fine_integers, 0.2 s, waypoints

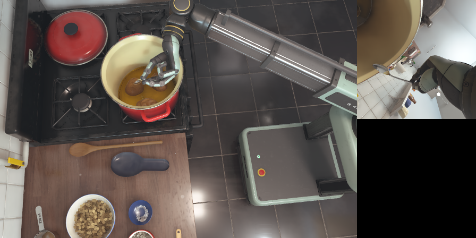R 792 -168 333, 84 54 6, -49 80 -34, 0, tips 14 40 124, 25 50 126, 6 53 125, -11 43 56. Camera 739 177 1059, -4 -29 -96, -100 10 1
79205,-16830,33336,-6703,13559,1817,0,1431,3998,12383,2485,4965,12551,593,5278,12495,-1068,4279,5553

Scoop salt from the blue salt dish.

79207,-16831,33341,-6705,13556,1814,0,1634,5841,11662,2099,4034,12113,536,4444,12059,-1019,4239,5574
